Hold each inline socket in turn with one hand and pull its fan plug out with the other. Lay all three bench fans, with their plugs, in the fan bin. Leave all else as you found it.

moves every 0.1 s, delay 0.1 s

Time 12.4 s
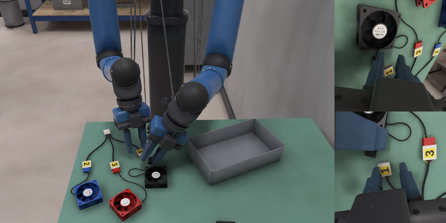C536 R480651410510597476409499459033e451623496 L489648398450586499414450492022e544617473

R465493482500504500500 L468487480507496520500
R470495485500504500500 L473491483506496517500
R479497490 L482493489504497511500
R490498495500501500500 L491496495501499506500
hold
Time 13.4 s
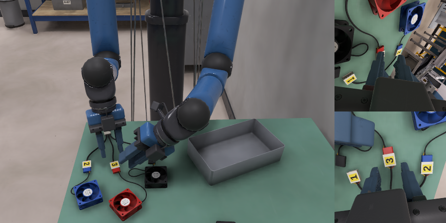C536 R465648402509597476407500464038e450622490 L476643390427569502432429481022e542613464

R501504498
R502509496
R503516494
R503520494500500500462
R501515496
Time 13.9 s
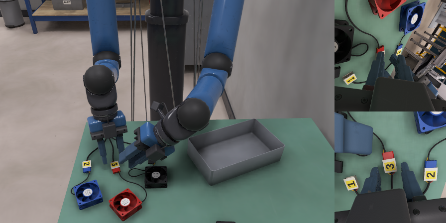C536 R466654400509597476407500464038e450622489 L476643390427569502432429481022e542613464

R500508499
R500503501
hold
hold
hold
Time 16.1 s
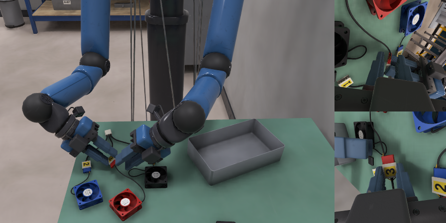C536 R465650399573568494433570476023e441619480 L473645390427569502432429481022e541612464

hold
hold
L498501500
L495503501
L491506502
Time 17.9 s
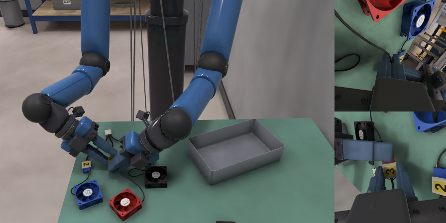C536 R465650399573568493432570477023e441619481 L466651391427569502432429481004e539612464

R499500505502498501500 L503499492498498500500
R499500507503497500500 L504499490
R498500509 L505499488
R498500510 L505499487497497499500
L505499488
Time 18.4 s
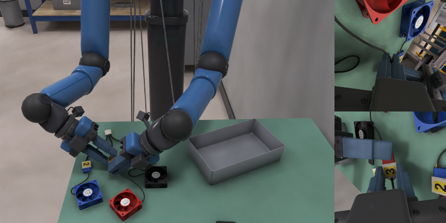C536 R465650400573569495432570477023e441619481 L467651389427568501433428481004e539611463

R499499502
hold
hold
R500500500499500504500 L500500500500502498500
R501500499497499509500 L500501500499505496500
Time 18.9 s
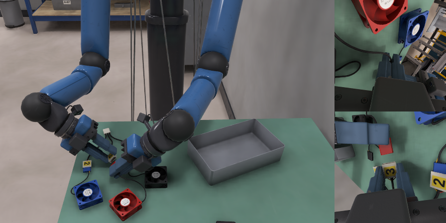C536 R465650402572569497432570477023e441619481 L468651387428569498432429481004e538611462

R501501498494499515500 L501501500497509493500
R501503498493499520500 L501502499496512491500
R502504498492498522500 L501502499495513490500
R502504497492498523500 L501502499495514489500
R501505498492498524500 L502502498495514490500
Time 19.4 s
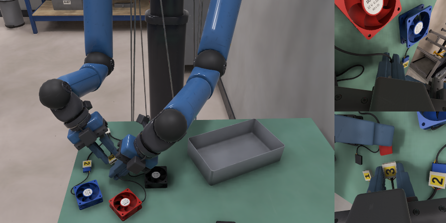C536 R465651400545588489414540468023e446621484 L468652386440579507420439501004e534605455

R501506498491498523500 L502502498496513490500
R501507498492498519500 L501503499496511491500
R501509498494499515510 L501503498496510492515
R501508499497499510500 L501504499498507494500
R501507500499500504500 L500504499499503497500
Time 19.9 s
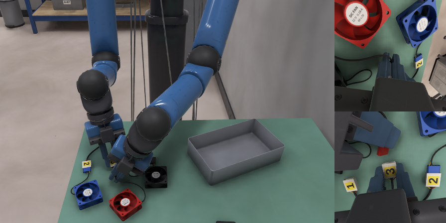C536 R466655399512597477408502462026e450622489 L469654385456589512414454523004e529600450

R500504500499500501500 L500503500499501499500
hold
R500499500500500500500
hold
R500500500
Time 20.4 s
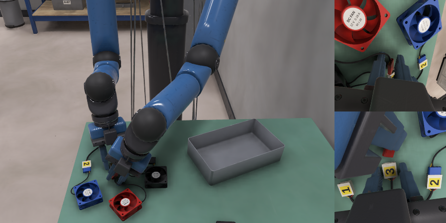C536 R466656399510597476408500462033e450622489 L469655385458590512414456525019e528600450

hold
hold
hold
hold
hold
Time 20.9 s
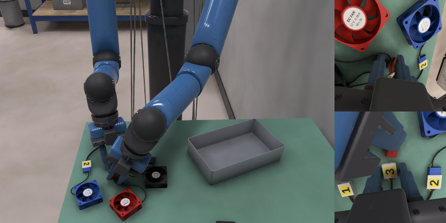C536 R466657399510597476408500462033e450622489 L469655385458590512414456525019e528600450

hold
hold
hold
hold
hold
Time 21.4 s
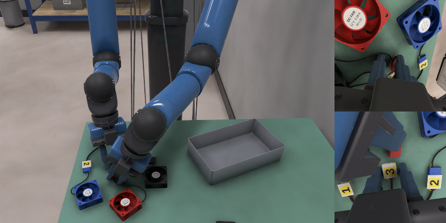C536 R466657399510597476408500462033e450622489 L469655385458590512414456525019e528600450

hold
hold
hold
hold
hold
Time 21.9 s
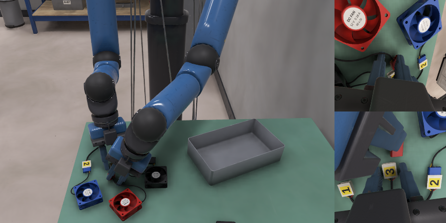C536 R466657399510597476408500462033e450622489 L469655385458590512414456525019e528600450

hold
hold
hold
hold
hold
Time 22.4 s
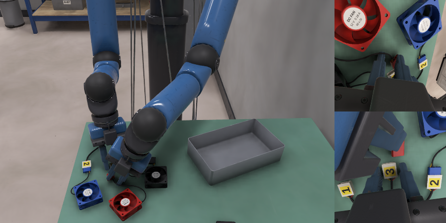C536 R466657399510597476408500462033e450622489 L469655385458590512414456525019e528600450

hold
hold
hold
hold
R500499501 L500499500
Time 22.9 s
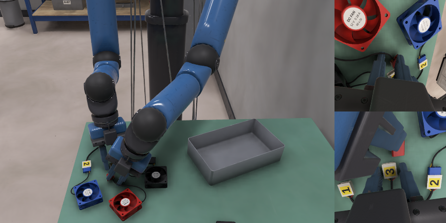C536 R466657399510597476408500462033e450622489 L469655385458590512414456525019e528600450

R499493501 L499493500501500501500
R496487501500501500505 L497487501502499502503
R486484502500504500500 L491482503504495506500
R476484505500507500500 L483480506507492511500
R467488507500510500500 L476483508510489515500
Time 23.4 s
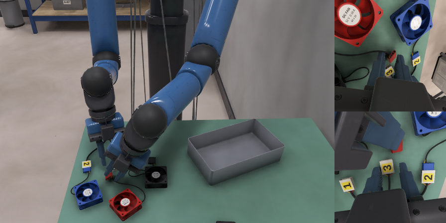C536 R462651400509597475406500466034e449622489 L466648386451586514416449518019e529600450

R463492508500511500500 L473487508511487517500
R469495507500509500500 L478491506510489515500
R478497505500506501500 L485494504507493511500
R489499502 L493497502503496505500
hold
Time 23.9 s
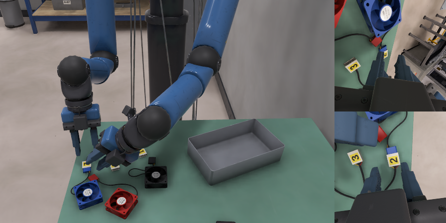C536 R446648403505596474402500481038e447622492 L454643389429569516430429494022e530602452

hold
hold
hold
R500505497500499500500
R500510494500498500500
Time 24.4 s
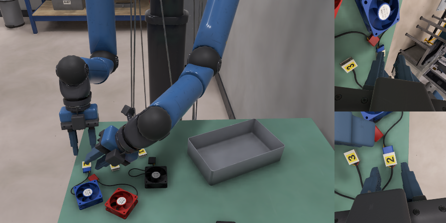C536 R446648403504597474402499480038e447622492 L454643389429568515430429494022e530602453

R500515493500497500500
R501518493500497500462
R501514496
R500509499
R500504500
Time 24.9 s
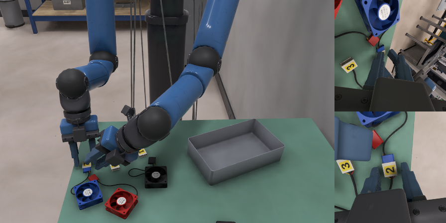C536 R446656400506597475403499476038e447622491 L454643389429568515430429494022e530602453

hold
hold
hold
hold
R500496500500500498500 L499500500
R500493500501500495500 L498501501
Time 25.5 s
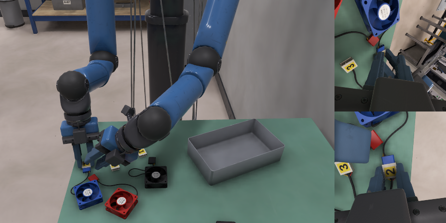C536 R446656400507597475403501476023e446622491 L454643389429568515430429494022e530602453

R499491500502501491500 L498501501
R499490500502502486500 L498502500500500501500
R499492500502502481500 L497501500
R499494500503503477500 L497501500
R499494500503503476500 L497502500
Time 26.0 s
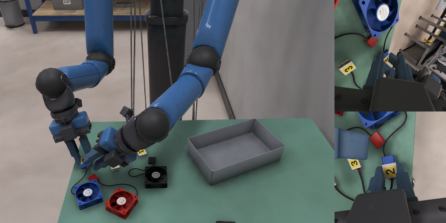C536 R446652400534591478407530481023e443621487 L453644389428568515431428494022e530602452

R499494500503503476500 L497502500
R499495500503503477500 L498501501499500500500
R499496500503502479500 L498501500
R499498500502502484500 L498501500
R499499500501502490500 L499501500
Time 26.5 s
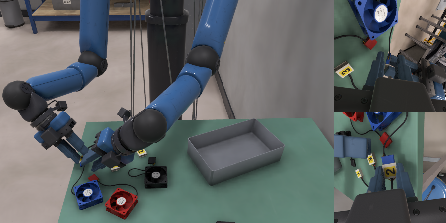C536 R445650400567572480426566487023e437620484 L451645389428568514431428494022e529602452

R500499500501501495500
R500500500
hold
hold
L497501501
L495503503
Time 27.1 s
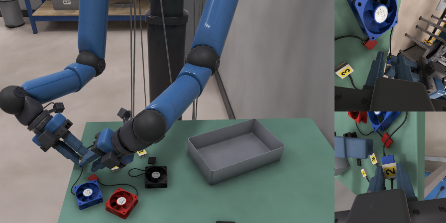C536 R445650399570569480429569489023e437620483 L451645389428568514431428494022e529602452

L492506504
L489509504
L488509504
L489509504500499500477
L492507503
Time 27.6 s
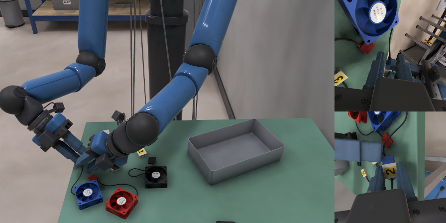C536 R445650399570569480428569489023e437620483 L446649391428568514431428494022e526601452

L496504501500500500500
L498501501
hold
hold
L500500500
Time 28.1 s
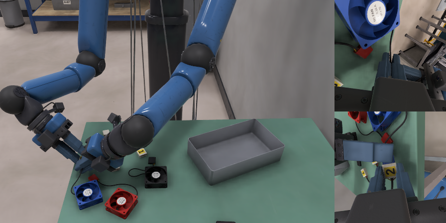C536 R445650400570569480428569489023e437620483 L444651392428568514431428494004e525600452

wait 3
R500499502500499500500 L501499498500499500500
R500499504501498500500 L501499495499499500500
R500500506 L502499492498498500500
R500500507502498500500 L502499488
R500500509 L502499486497497499500
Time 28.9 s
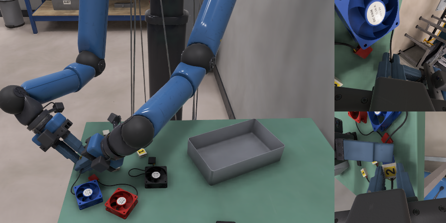C536 R445650399569569480428569488023e437620483 L444651391428568515431428493004e525599451

R500500510503497500500 L503498486
L502498489497498500500
R499499502
L500500500
hold
